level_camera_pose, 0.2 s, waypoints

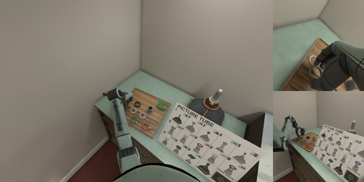R -85 763 592, 0 100 1, 49 0 87, 38, tips 19 25 149, 32 82 150, 8 83 150, -14 52 67. Base. Camera 819, 0 72 69, 100 0 0
R479691398500600501549500587038t500500500i500500500m500500500r500500500 B500500500

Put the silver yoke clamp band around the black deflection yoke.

R489684397500600500549500587023t502516497i499491498m499494498r500499501
